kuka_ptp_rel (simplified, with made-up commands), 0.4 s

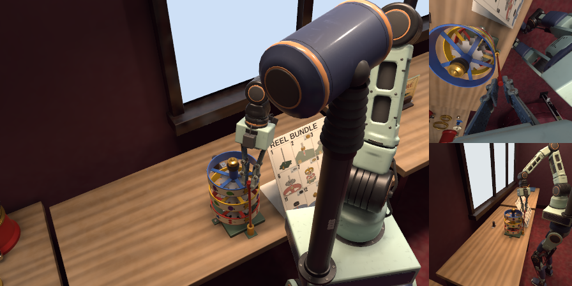R joints 37 30 85 132 -17 49 -86, 231 238 274, -24 16 -96, -56 -83 0, 14. Torso joints 428. Base. Camera -551 376 1166, 73 -4 -68, -13 -99 -7

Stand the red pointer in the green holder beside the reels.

PTP_REL {A1 -2.66, A2 0.76, A3 -3.23, A4 0.82, A5 -1.48, A6 -2.21, A7 0.59}
GRIP(0.0)
